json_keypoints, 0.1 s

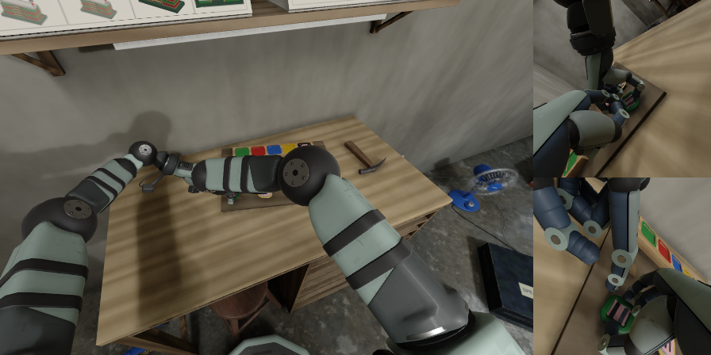R 581 33 14, -3 0 -100, 94 -33 -3, 16, tips 14 19 91, 15 57 91, 5 37 56, -8 34 51. L 599 124 42, -2 -26 -97, 9 96 -26, 0, tips 27 -65 80, 24 -92 102, 5 -34 54, -8 -32 49. Base. Head -8 48. Camera 134 -9 591, 66 -9 -75, -14 -99 0
{"right": {"points": [585.4, 33.5, 133.5, 564.5, 39.0, 14.1, 598.5, 27.2, 13.0], "thumb": [13.9, 18.6, 91.0], "index": [14.6, 57.4, 90.7], "middle": [5.3, 36.9, 55.8], "ring": [-8.4, 33.7, 50.7]}, "left": {"points": [601.4, 155.0, 158.2, 599.7, 133.8, 39.7, 598.0, 114.5, 44.8], "thumb": [27.1, -65.2, 79.7], "index": [24.1, -92.0, 101.8], "middle": [4.7, -33.7, 54.0], "ring": [-8.0, -31.7, 49.0]}, "base": [0.0, 0.0, 0.000], "head": [-0.139, 0.837]}

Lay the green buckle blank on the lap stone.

{"right": {"points": [585.7, 33.8, 140.6, 571.9, 36.9, 20.9, 591.7, 29.9, 20.3], "thumb": [13.9, 24.3, 88.7], "index": [15.5, 51.1, 88.9], "middle": [5.3, 36.9, 53.8], "ring": [-8.4, 33.7, 48.7]}, "left": {"points": [601.6, 154.7, 158.0, 599.9, 133.5, 39.5, 598.1, 114.3, 44.7], "thumb": [27.0, -65.1, 79.7], "index": [23.8, -91.4, 102.2], "middle": [5.0, -33.9, 54.7], "ring": [-8.1, -31.8, 48.9]}, "base": [0.1, 0.0, 0.000]}
